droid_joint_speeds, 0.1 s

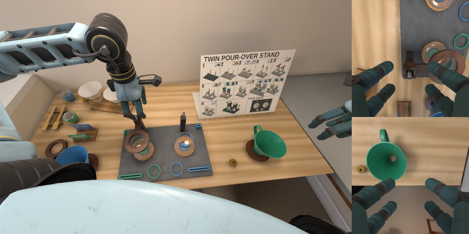R joints 115 90 -95 120 100 -107 104, 362 -381 1020, 0 0 -100, 30 -95 0, 40, tips 19 -28 131, 19 28 131, -19 29 131, -19 -28 131. L joints 111 63 -95 133 -73 94 -93, 340 190 996, -1 0 -100, -96 -29 1, 44, tips 18 30 131, 19 -31 131, -19 -30 131, -19 30 131. Torso joints 648. Base. Head 12 57. Camera 121 13 1334, 53 11 -84, 20 -98 0

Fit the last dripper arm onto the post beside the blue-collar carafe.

[0.00, 0.00, 0.00, 0.00, 0.00, 0.00, 0.00, 0.64, 0.000, 0.000, 0.000, 0.000, 0.000, 0.000, 0.000, 0.000, 0.000, 0.000, 0.000, 0.000, 0.00, 0.22, 0.00, 0.00, -0.03, 0.07, -0.20, 0.62, 0.000, -0.019, -0.005, 0.000, 0.028, -0.005, 0.000, 0.037, -0.005, 0.000, -0.042, -0.005, 0.000, 0.000, 0.000, 0.00, 0.00, 0.00]
